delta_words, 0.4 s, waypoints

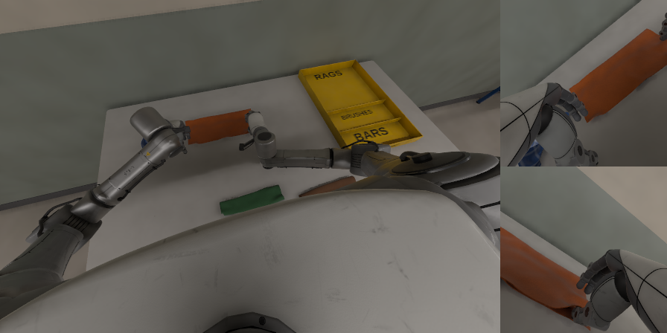R -1 633 525, -12 86 49, -15 -50 85, 31, tips 15 27 134, 26 74 136, 7 74 135, -11 44 71. L -268 584 389, 6 99 -13, 18 -14 -97, 60, tips 12 -13 134, 26 -89 135, 7 -89 135, -11 -43 71. Base. Camera 1461, 0 90 44, 100 0 0

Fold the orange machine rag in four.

R right 11 up 6 near 21 tipnear 6 ccw 1 tipright 1 close 1t500500500i500500500m500500500r500500500 L right 0 close 1t500500500i500501500m499500500r500499500 B500500500
